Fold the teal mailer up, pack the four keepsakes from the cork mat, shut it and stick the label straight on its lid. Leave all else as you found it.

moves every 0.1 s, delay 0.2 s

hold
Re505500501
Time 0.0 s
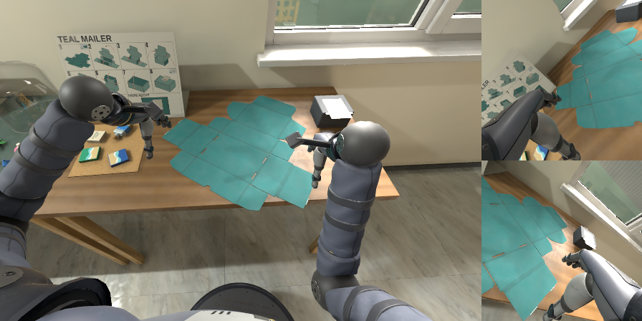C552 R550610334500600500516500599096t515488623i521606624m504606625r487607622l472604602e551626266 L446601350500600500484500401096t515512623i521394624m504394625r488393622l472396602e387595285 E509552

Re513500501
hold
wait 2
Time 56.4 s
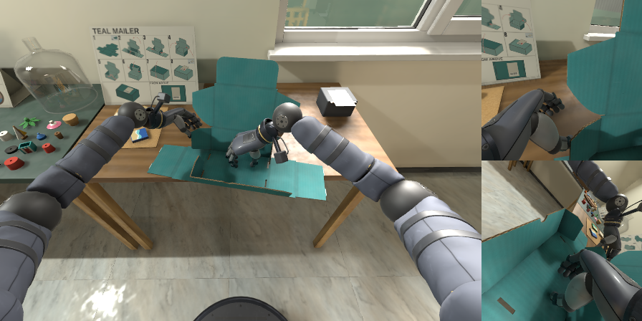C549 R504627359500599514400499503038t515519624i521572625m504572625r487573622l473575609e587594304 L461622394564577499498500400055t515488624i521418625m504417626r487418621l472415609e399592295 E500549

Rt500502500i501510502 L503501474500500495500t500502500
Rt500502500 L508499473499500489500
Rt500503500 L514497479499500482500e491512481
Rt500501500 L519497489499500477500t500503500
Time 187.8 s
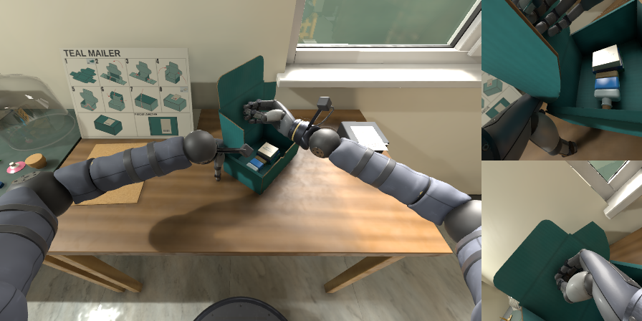C549 R506585372400500506506500600000t515543621i522555625m504555624r487552621l473554610e610590291 L485628358501600502494502400076t515499624i523407625m506408625r490460566l479461559e407586304 E500549

Rt503521490i499488494m500496498
Rt504527486i499485492m500494497
Rt503517492i499490495m500497498
Rt502506498i499494498m500499500 Lt505498500
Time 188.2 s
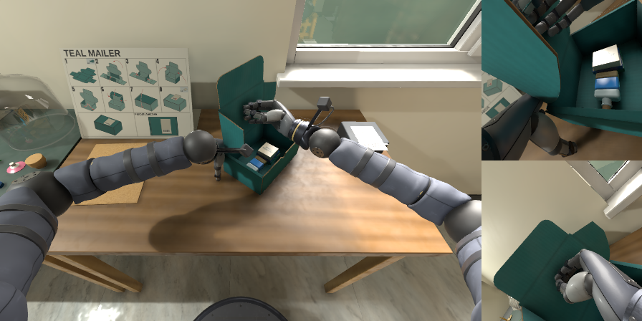C549 R506585372400500506506500600000t515548619i522553624m504553623r487552621l473554609e610590290 L485628358501600502494502400076t515499624i523407625m506408625r490460566l479461559e407586304 E500549

Rt501496501i499499500m500502501
R500501501t500491503i500502501m500503502 Lt505497500
hold
hold
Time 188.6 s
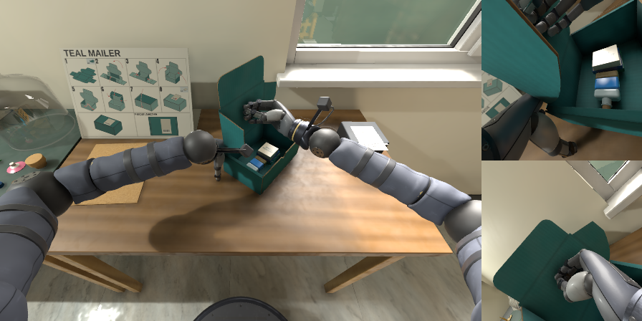C549 R506585372400500506506500600000t515545620i522555625m504554624r487552621l473554609e610590290 L485628358501600502494502400076t515499624i523407625m506408625r490460566l479461559e407586304 E500549

Rt501508497i499495498m500499499 Lt505497501
Rt503521491i498488495m500496498
Rt504527486i498485493m500494497
Rt503520490i499487494m500496498
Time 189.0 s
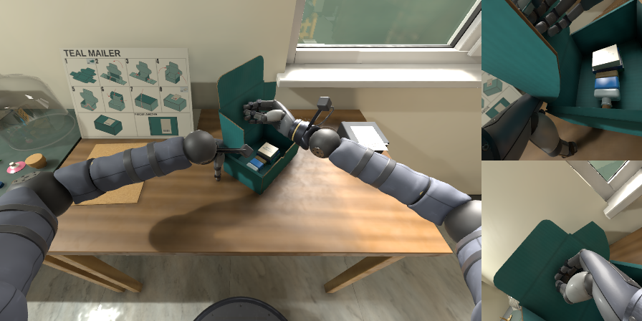C549 R506586372400500506506500600000t515546620i522553624m504554623r487552621l473554609e610590290 L485628358501600502494502400076t515499624i523407625m506408625r490460566l479461559e407586304 E500549

Rt502509496i499492497m500498500
Rt501500499i499497499m500501500
Rt500492502i499501501m500503501 Lt505497501
Rt500492502i500501501m500503501r500499500l500499500
hold
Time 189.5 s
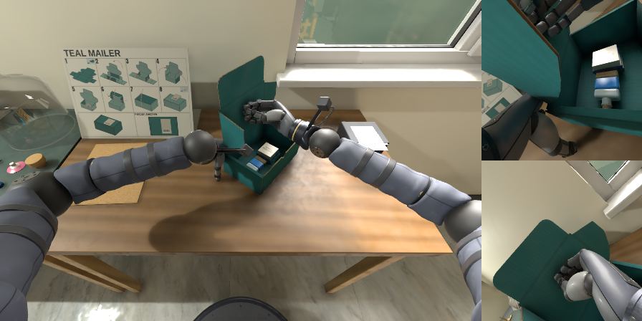C549 R506586372400500506506500600000t514547620i522554625m504554623r487552621l473554609e610590291 L485628358501600502494502400076t515499624i523407625m506408625r490460566l479461559e407586304 E500549

Rt501501500i500498499m500501500
Rt502515495i499491496m500497499
Rt504526488i498485493m501494497
Rt504522489i499488494m501495498
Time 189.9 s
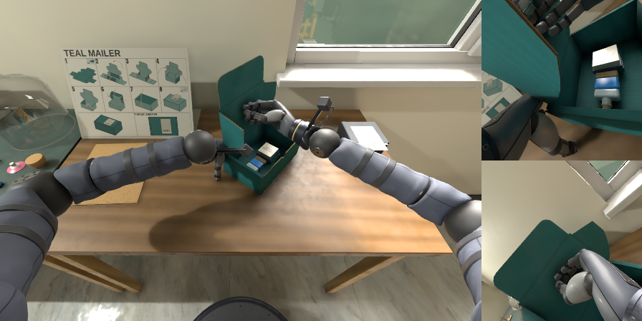C549 R506586372400500506506500600000t514542621i522553625m504555624r487551621l473553609e610590290 L485628358501600502494502400076t515499624i523407625m506408625r490460566l479461559e407586304 E500549

Rt503511495i499492497m500498499
Rt501501499i499497499m500500501
Rt500492502i499502501m499502501
Rt500492502i499502501m500502501
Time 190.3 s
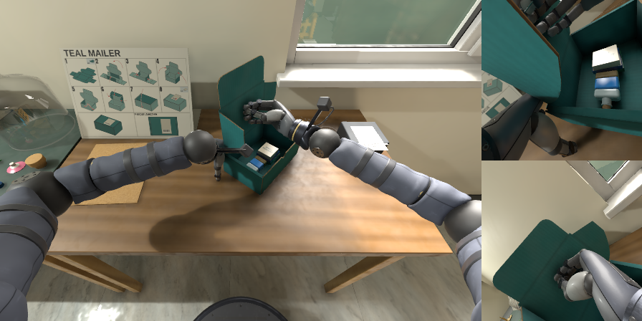C549 R506586372400500506506500600000t514549620i523553625m504554623r487551621l473553609e610590291 L485628358501600502494502400076t515499624i523407625m506408625r490460566l479461559e407586304 E500549

hold
Rt501501500i500498499m500501500
Rt502515495i499491496m500498499
Rt504526488i499485493m500494497
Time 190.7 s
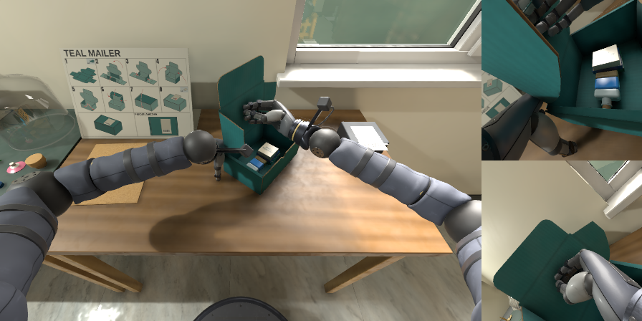C549 R506586372400500506506500600000t514541622i522555626m504554624r487551621l473553609e610590290 L485628358501600502494502400076t515499624i523407625m506408625r490460566l479461559e407586304 E500549

Rt503522489m500495498
Rt502511495i498492497m500498499
Rt501499500i497499499m501500500
Rt500491503i498503501m501502501
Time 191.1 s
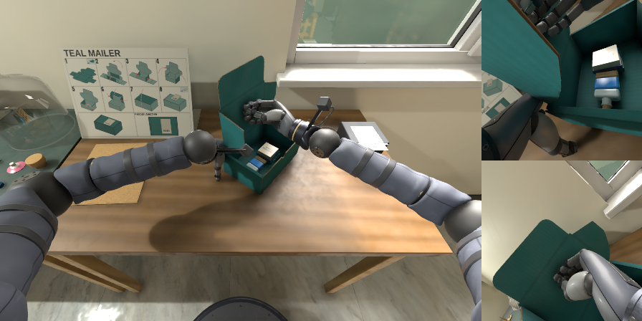C549 R506585372400500506506500600000t514551619i524551624m504553624r487551621l473553609e610590291 L485628358501600502494502400076t515499624i523407625m506408625r490460566l479461559e407586304 E500549

Rt500490503i500503501
R500501502t500491503m500503501
R500501503i500501501
Rt501501500i499498500m500501501
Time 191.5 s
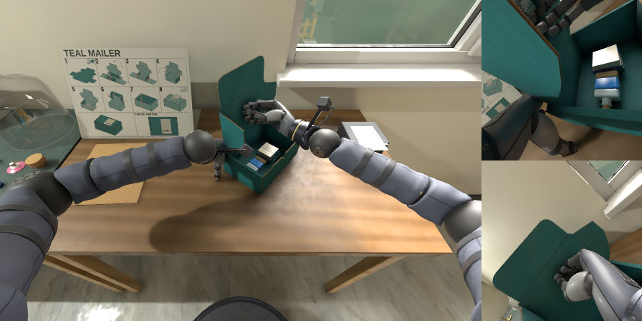C549 R506586372400500506506500600000t514543621i522555625m504554624r487551621l473553609e610590291 L485628358501600502494502400076t515499624i523407625m506408625r490460566l479461559e407586304 E500549

Rt502515494i499491496m500497499
Rt504526487i498484493m500494497 Lt504497501
R500501501499500499500t504524487i499486493m500494497 L500508499
R503499499499500490500t503512493i498492496m500499498r500504501l499504500 L495504498
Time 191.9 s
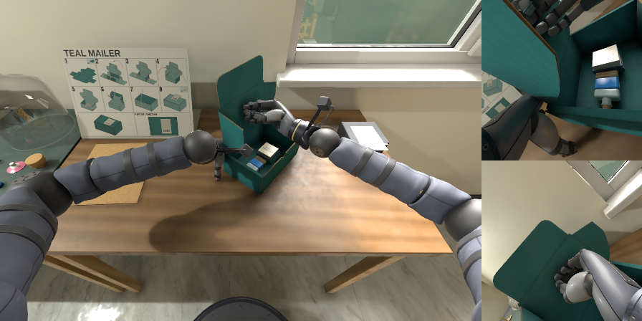C549 R506586373400500506506500600000t514546620i522552625m504554624r487551621l473553609e610590291 L485628358501600502494502400076t515499624i523407625m506408625r490460566l479461559e407586304 E500549

R506497497499499479500t501490502i498508501m500508501r500508500l499508500 L489499497
R508496495499499473500t499472506i498520504m500510501r500519501l500513500e515454509 L483495497e484493493
R508496494499499471500t499471506i500519503r500515500l500514500 L478490497t499500499
R508497493500497472500t500479504i500513501m500510501r500510500 L475486495t497502499
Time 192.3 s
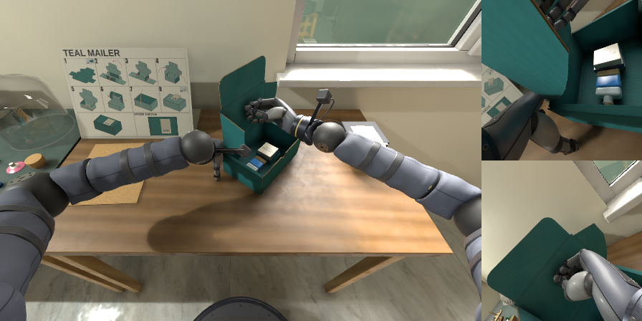C549 R508586371402521505505500600000t514550618i523553624m504557624r487556622l472558609e614578292 L482627356500600502494502400074t519496625i523407625m506408625r490460566l479461559e403584302 E500549

R510499493502495473500t500492501i499505500l500507500 L472486494500501500500t496503499
R512502493504491476500 L469483494500503500500
R514504492506487478500 L467477493500505500500
R516506491508484479500 L466471491500506500500
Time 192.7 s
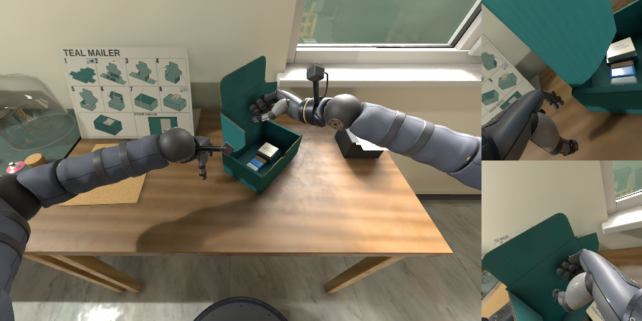C549 R513586368418558501499497600031t514523624i522570626m504569625r487569622l472571610e617563295 L471621354500600503493503400075t516498624i523407625m506408625r490460566l479461559e392580295 E500549

R517508491509482480500t501501501i499499499 L466467489500508500500
R517509490509481480500 L471465484500509500500e472474473
R515510489509481480500 L478466481499508500500
R513511488509482480500 L486472482499507500500
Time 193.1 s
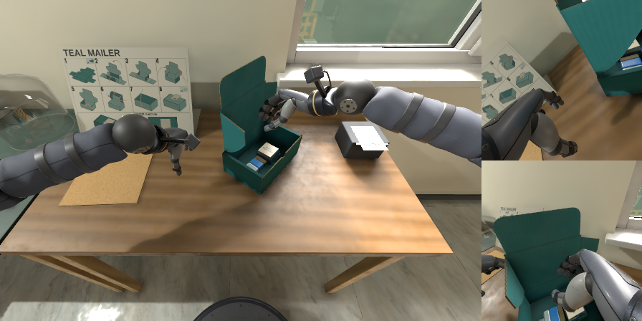C549 R522591363444582491469489595031t515524624i521569625m504570625r487569622l472572610e619557293 L455607349501600504481504402076t515499624i523407625m506408625r490460566l479461559e379570284 E500549

R512513488509482480500 L492479486500505500500
R511514487509481480500 L496488492
R510515486508481480500 L499496497499501500500
R509515487508483482500
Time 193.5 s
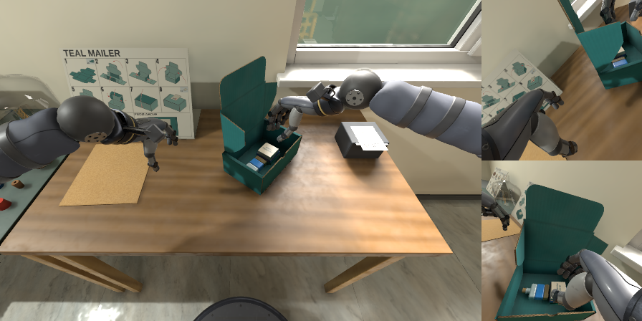C549 R528597358473596492442491581031t515524624i521569625m504570625r487569622l472572610e619555293 L450597343501600504474504403076t515499624i523407625m506408625r490460566l479461559e374565278 E500549

R508513488508485484500 L500500500
R506509491505489488500
R503504495502494494500e499495502
R500501498501498498500
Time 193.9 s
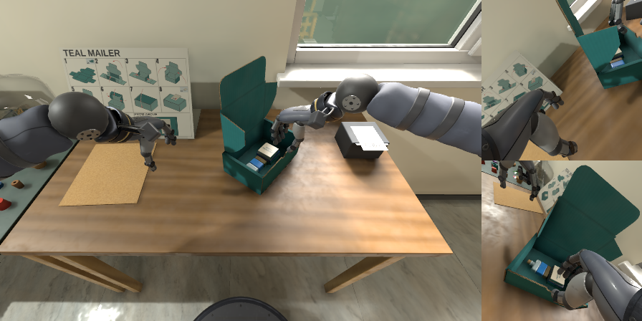C549 R533602354496600499425498566031t515524624i521569625m504570625r487569622l472572610e619554293 L450597343501600503474503404076t515499624i523407625m506408625r490460566l479461559e374564278 E500549

R500501500
hold
hold
hold
